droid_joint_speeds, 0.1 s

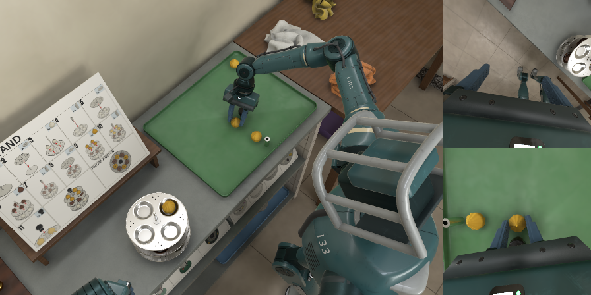R joints 91 72 -121 79 120 -58 -89, 439 -449 28, 7 34 -94, 99 -16 2, 35. L joints 112 52 -97 86 103 -101 35, 495 308 303, 0 0 -100, 0 -100 0, 110. Torso joints 398. Base. Camera 232 401 1292, 15 -49 -86, -96 -28 -1

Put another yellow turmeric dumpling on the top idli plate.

[0.37, 0.17, 0.10, 0.30, -0.26, -0.34, 0.35, 0.71, 0.00, 0.02, 0.00, 0.02, 0.00, 0.00, 0.00, 0.00, 0.001, 0.000, 0.000, 0.00]
